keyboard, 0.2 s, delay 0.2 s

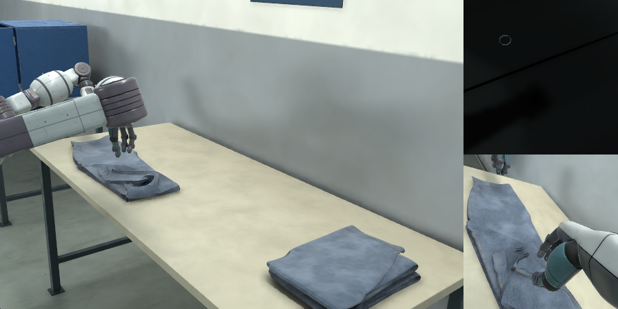R -401 607 1812, 0 100 0, 31 0 95, 36, tips 22 31 153, 29 86 154, 6 88 154. L -641 627 2265, 6 99 -10, -59 11 80, 50, tips 22 -23 154, 30 -93 155, 6 -93 155. Base. Camera 733, 1 32 95, 100 -3 0

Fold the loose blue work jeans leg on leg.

R> a2 f17 s1 q3 z3 L> x1
